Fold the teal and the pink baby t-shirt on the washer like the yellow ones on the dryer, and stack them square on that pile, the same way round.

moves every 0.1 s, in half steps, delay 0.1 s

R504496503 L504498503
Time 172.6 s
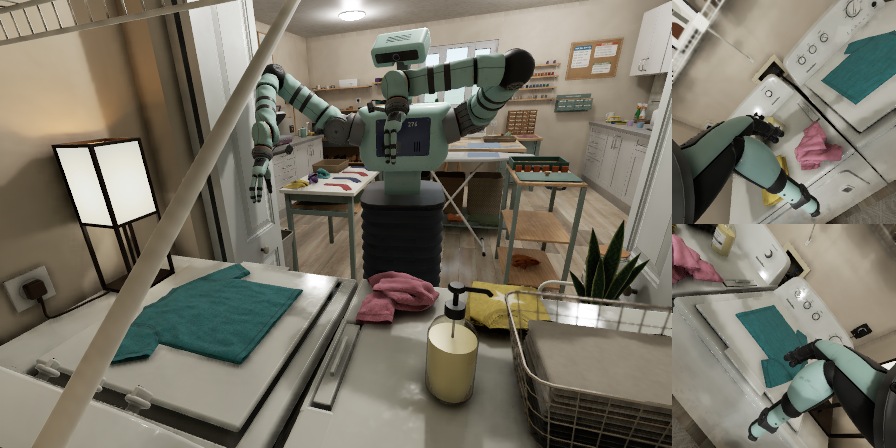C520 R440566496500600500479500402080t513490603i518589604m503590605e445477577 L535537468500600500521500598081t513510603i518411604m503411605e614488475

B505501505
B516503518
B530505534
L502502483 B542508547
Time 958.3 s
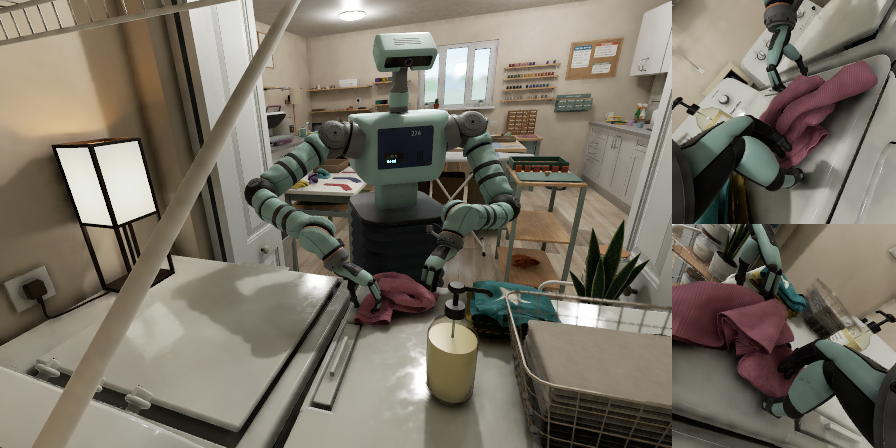C520 R511615412511599493582487444036t513515604i518564605m504564605e441561482 L553615426490599489564515575026t513480604i518442605m504441605e628587494

L502502500
hold
R500500502
R502502502 Lt499501500
hold
Ri499500500
Rt500499501
Lt499502500
L502504500
hold
R500502500t501499500 L502502500t499502501
hold
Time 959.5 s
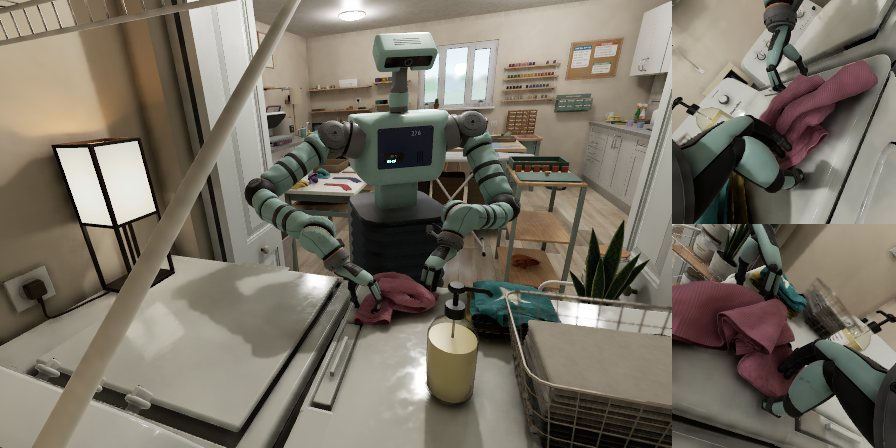C520 R511615412510599493582487444036t512515605i517564605m504564605e441561482 L553615426490599489564515575026t513480604i518442605m504441605e628587494

hold
R502502502
Rt500498500
hold
Ri501500501
hold
hold
hold
Rt500498500
Ri500500499
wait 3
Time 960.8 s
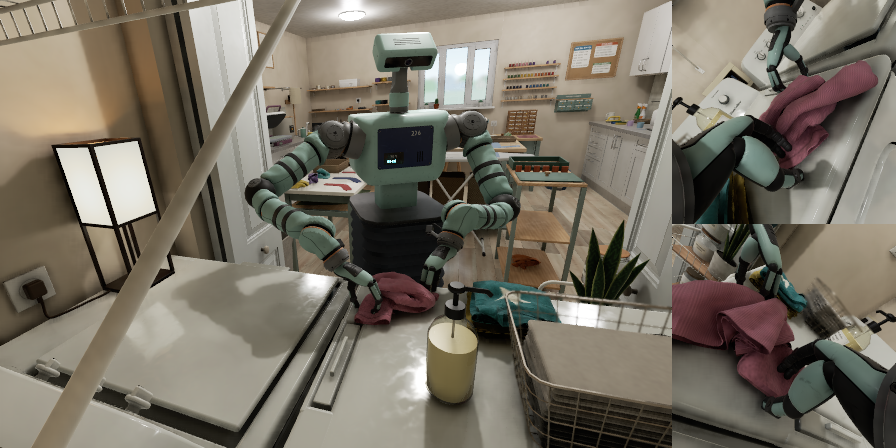C520 R511615412510599493582487444037t513515604i518564605m504564605e441561482 L553615425490599489564515575026t513480605i518442605m504441605e628587494

Ri499501500
hold
Rt500498501
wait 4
Ri501500500
hold
hold
Rt500497500i500500501
hold
hold
Lt498503500
hold
Rt500504499i500493499m500496500 Lt499497500i500503500m500504500
Rt500505500i500492499m500495500 Lt500496500i500504500
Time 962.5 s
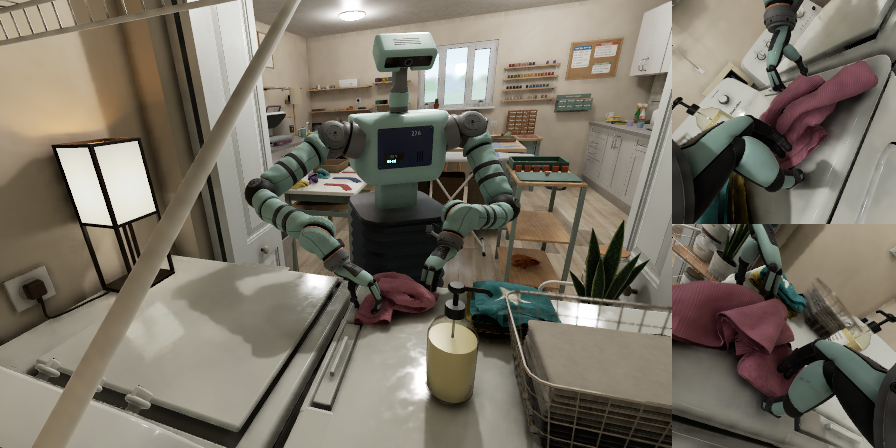C520 R511615412510599493582487444036t513515605i518564606m504564605e441561482 L553615425490599489564515575026t513480604i518442605m504441605e628587494

Lm500505500
R502500500t500504500i500495500m500495500 L500502500498500502500t500495500i500504500m500505500
Rt500505500i500496500m500495500 Li500504500m500505500
Rt500505500i500495500m500495500 Lt500496500i500504500m500505500
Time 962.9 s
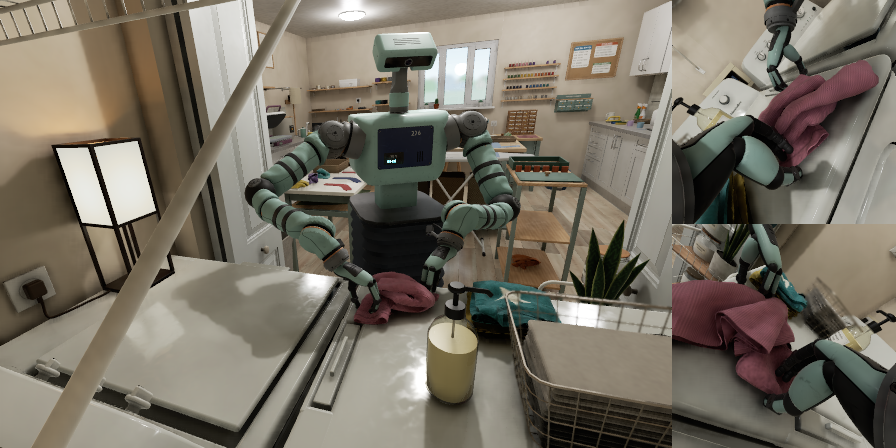C520 R511615412510599493582488444025t513519605i518556605m504557605e441561482 L553615425490599488564516575017t513476604i518447605m504447605e628587495

R502502500t500505500i500495500m500495500 L500502500t500496500i500504500m500505500
Rt500505500i500495500m500495500 Lt500496500i500504500m500505500
R504500503498500498500t500505500i500495500m500495500 Lt500496500i500504500m500505500
Rt500505500i500494500m500495500 L502502500498500502500t500496500i500504500m500505500
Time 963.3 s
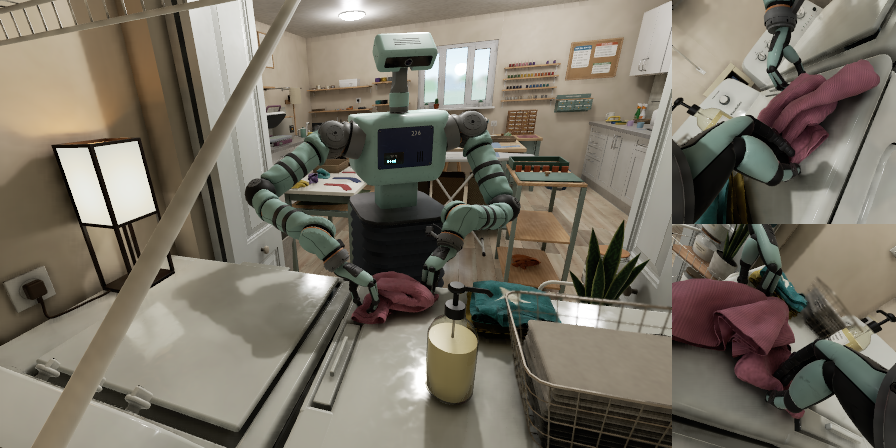C520 R512615412511599493582487444014t513524605i518551606m504551605e441561481 L553615425489599488564516575007t513472604i518451605m504453605e628588495

R502502500t500505500i500494500m500495500 L500502500t500496500i500504500m500505500
Rt500506500i500493500m500495500 L500502500t500496500i500505500m500505500
Rt500506500i500493499m500495500 Lt500496500i500505500m500505500
R502502502t500506500i500492498m500495500 Lt500495500i500505499
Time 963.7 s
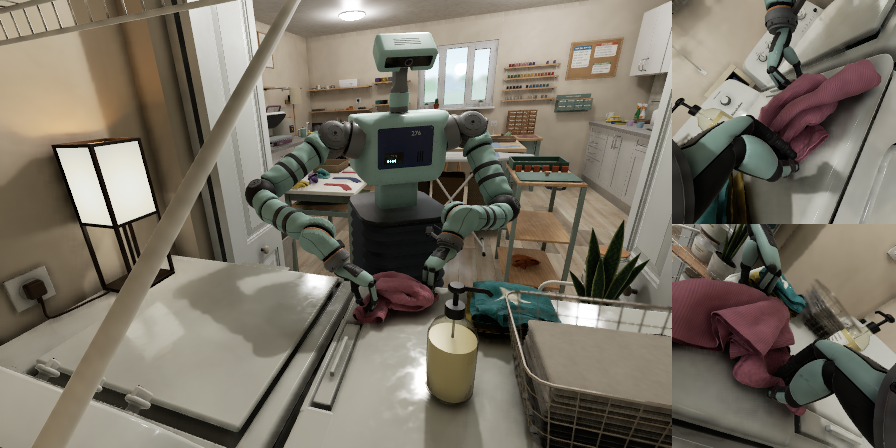C520 R512615411512599492582486444003t513529605i518546606m504545605e441562482 L553615425489599487564517575000t513468605i518456606m503459606e628588495

Rt500507500m500495500 L500504500t500494500i500506498
R502502502500500500500t500506499i499497499m500494499 Lt500493500m500502499
R502502500t501512496i498491497m500495498 Lt500492499
R502502500500500498500t502522491i497485493m500492495 L500504500498500502500t501488495i499504498m501505497
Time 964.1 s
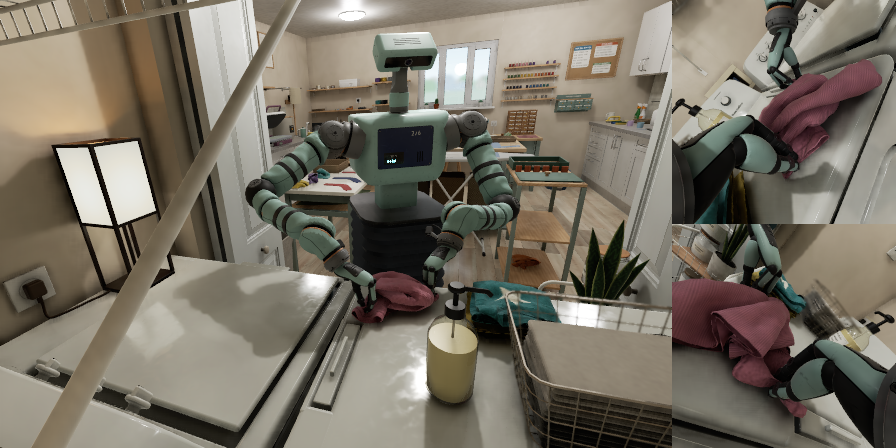C520 R512615412512599492582486444000t512531606i518543606m503543607e442562482 L553615425489598487564517575000t513467606i519459605m503460606e628588495

Rt504530486i497480490m501490494 Lt502478492i498511495m501508496
R502502500 Lt503471486i497517492m501511494
L502502500t504474488
hold
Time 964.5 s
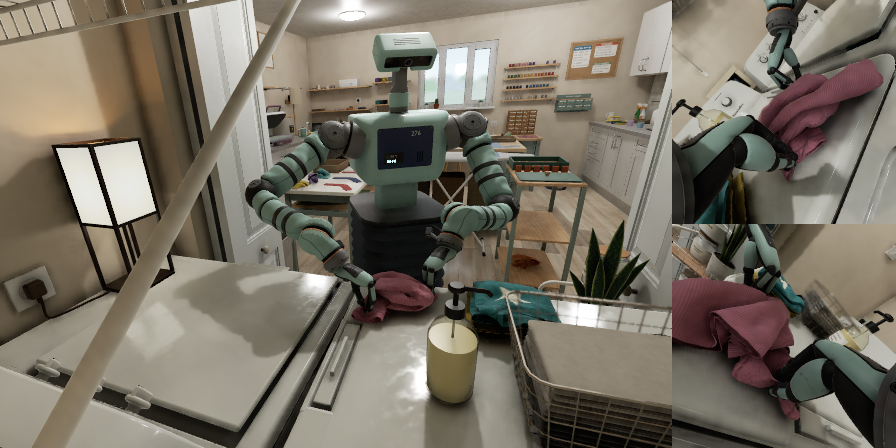C520 R512615411512599492582485444000t513531606i519541605m505542606e442562482 L552615425488598486564519575000t511461604i518460605m504462605e628588495

R504500503
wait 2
R500492502
R496486501498502500500
R494480501
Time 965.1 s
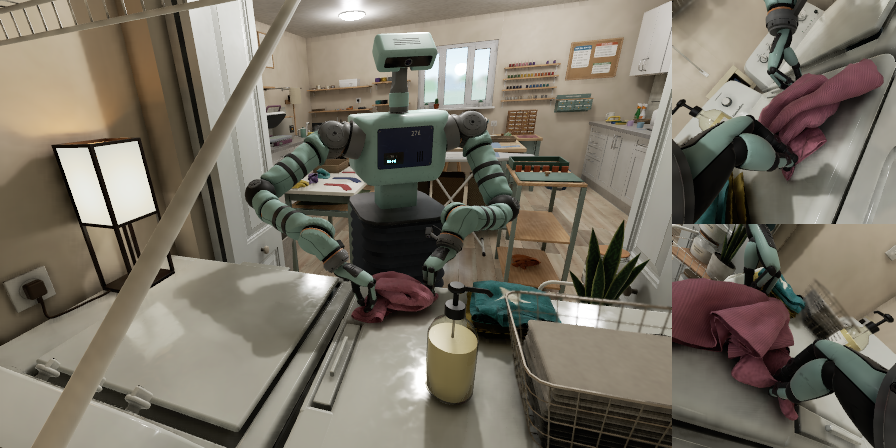C520 R512614411512599492582485444000t513531606i519541605m505542606e441562482 L552615425488598486564519575000t511461604i518461605m504462605e628588495

R492476501498502500500
R490472499
R488470498498502498500
R486470498
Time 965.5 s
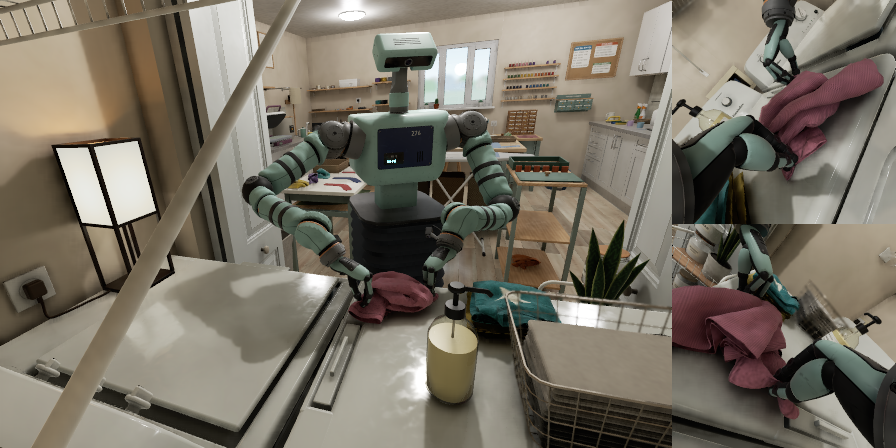C520 R510610411513599490581484443000t513531606i518541605m505542606e439559483 L552615425488598486564519575000t511460604i518461605m504462605e628588495

R484470500498504498500
R484470500498504498500
R482470497498504498500
R480470497498506498500
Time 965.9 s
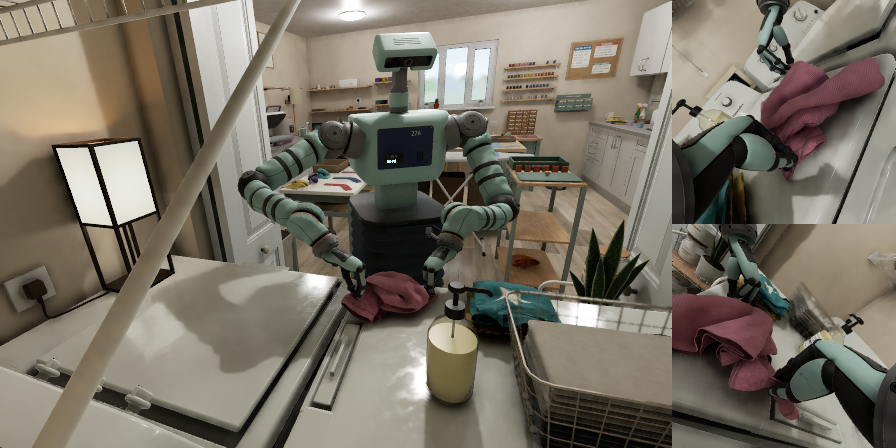C520 R506604410514598489579482441000t513531606i518541605m505542606e436555484 L552615425488598486564519575000t511460604i518461605m504462605e628588495

R480470497496506497500
R478468497496506497500
R478468497497506495500
R478468497497506495500
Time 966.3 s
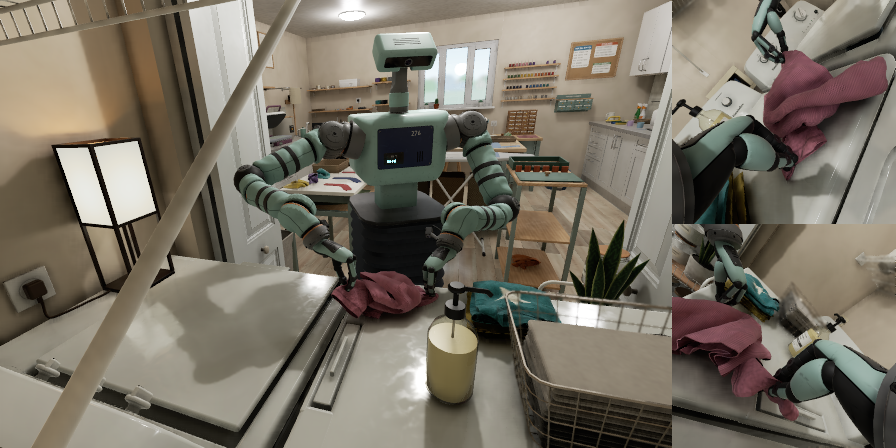C520 R501598409516598486576479438000t513531606i518541605m505542606e433551487 L552615425488598486564519575000t511460604i518461604m504462605e628588495

R477470495496506497500
R477472495498506498500
R477472495498506498500
R478474497496506497500
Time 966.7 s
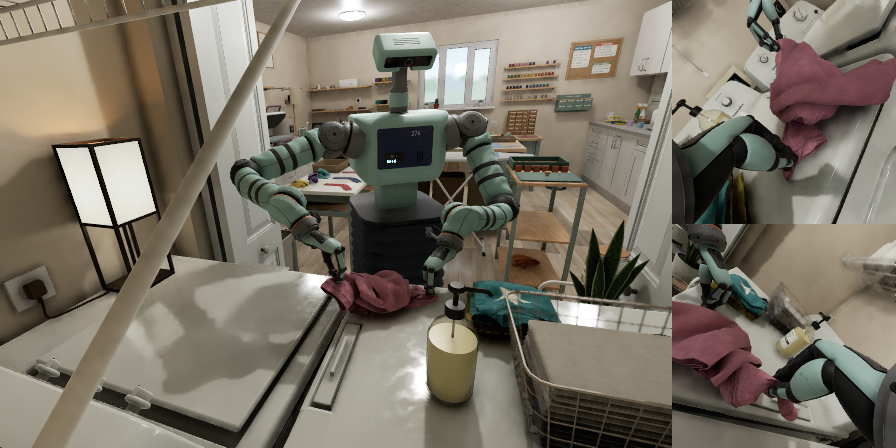C520 R496592408518597483572476435000t513531606i518541605m506542606e430548489 L552615425488598486564519575000t511460604i518461604m504462605e628588495

R478476495496506497500
R478478495496506497500
R478480497498504498500
R480480495498504498500
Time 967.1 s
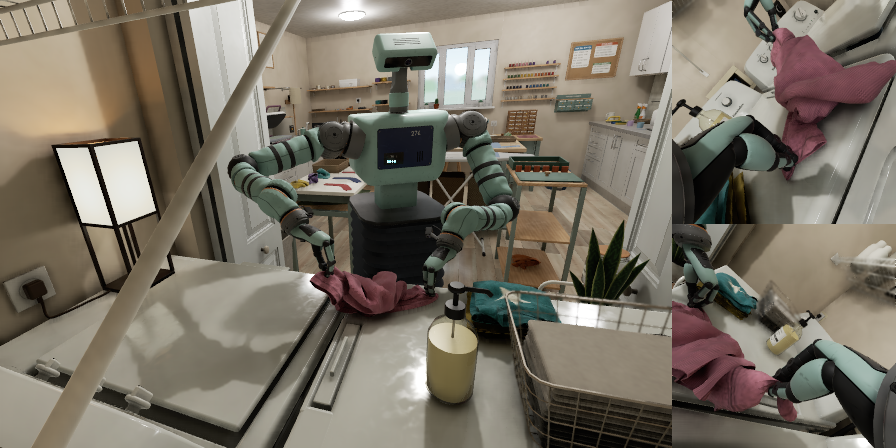C520 R490587406519596480569473433000t513531606i518541605m506542606e428545492 L552615425488598486564519575000t511460604i518461605m504462605e628588495

R482482496498504498500
R482484497496504497500
R484486498496504497500
R488488498498504498500
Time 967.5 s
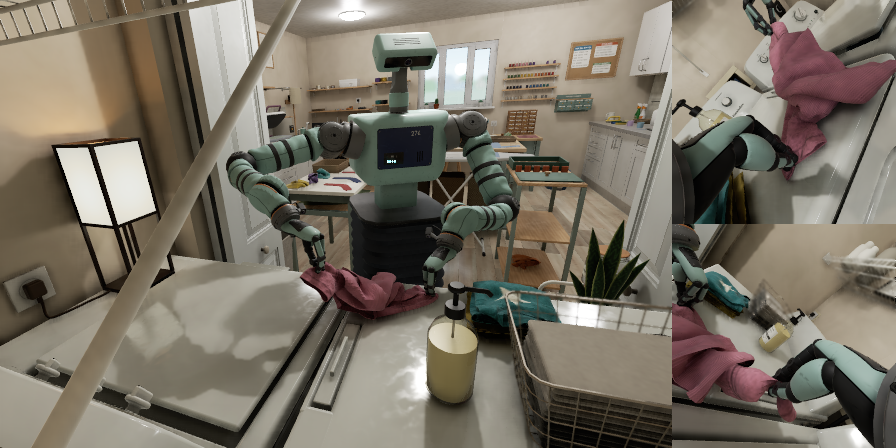C520 R486584405520595478566470431000t513531606i518541605m506542606e427543494 L552615425488598486564519575000t511460604i518461605m504462605e628588495

R490490499
R494494499
hold
hold
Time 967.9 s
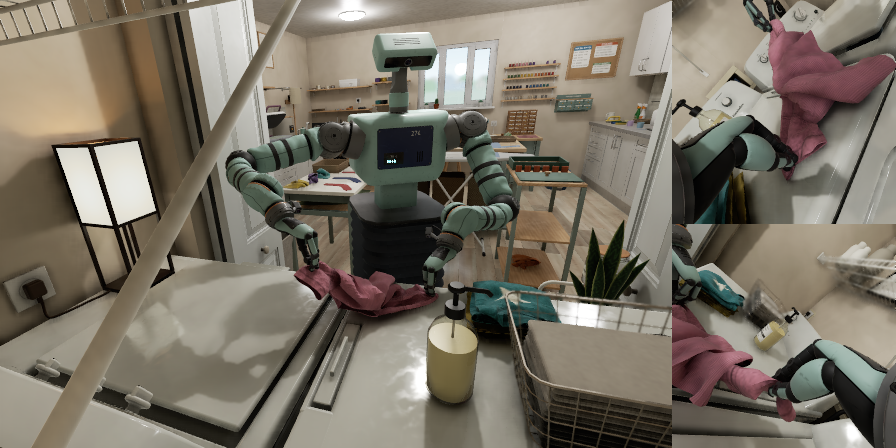C520 R483582404521595477565469430000t513531606i518541605m506542606e427542495 L552615425488598486564519575000t511460604i518461605m504462605e628588495

hold
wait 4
R504498503 L502488500t504481491i498511494m501505496
R506498503 L502472500t503499498i500496500m499490501
R506500503 L502464498t501522501i501479502m499477501
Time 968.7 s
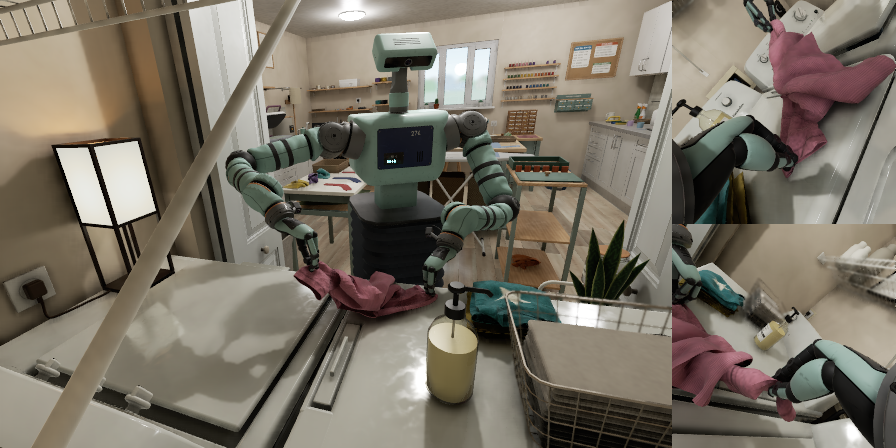C520 R483582404521595477565469430000t513531606i518541605m506542606e427542495 L552614424488598486564519575000t511460604i518460605m504462605e628588495

R508500503 L500464498502498500500t501527501i500473501m499474501
R508500503 L500476498504488499500t500527501i499480500m500482500
R508500503 L498486498504480499500i498488498m500488499
R507502505 L497490495506478499500i499496499e482494487
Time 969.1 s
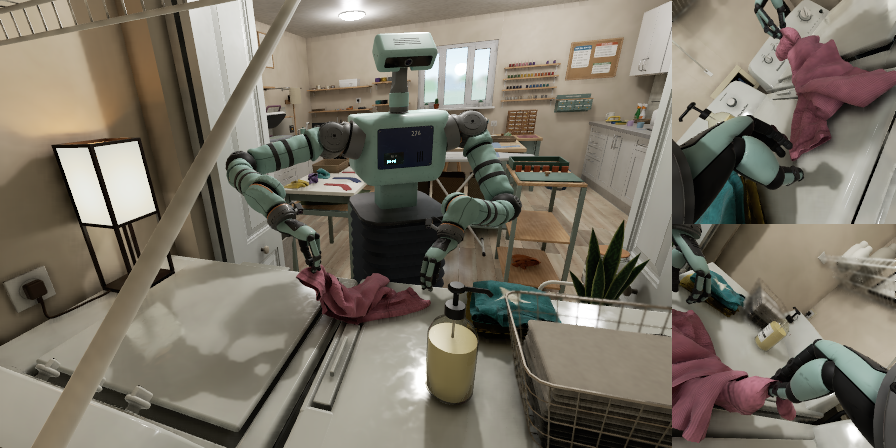C520 R484583404521595477565469430000t513531606i518541605m506542606e427543494 L552608423489599487561517578033t513482605i519436606m504437606e627586493

R507504505 L497490495506476497500t500503500e489482478
R510504503 L495490493506474497500m500499500e487478474
R510504503 L493492493508472497500e484478473
R508504503 L493494495508472497500e479478475
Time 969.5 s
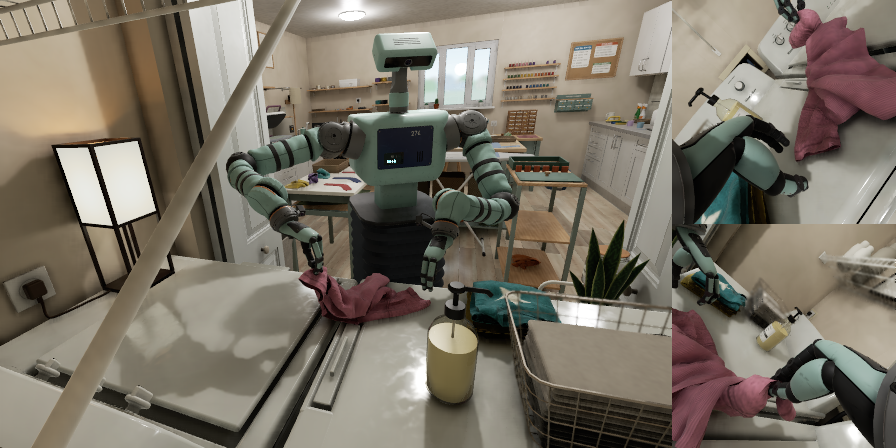C520 R486585404521595477565469430000t513531606i518541605m506542606e427544494 L551607422493599490546512588045t512489605i518432605m503431605e624583489

R507504505 L491492495508472497500e477476475
R507504505 L489492494508472497500e475472474
R507504505 L489494494506472497500e471474476
R506504503 L487494494506474497500e464482483
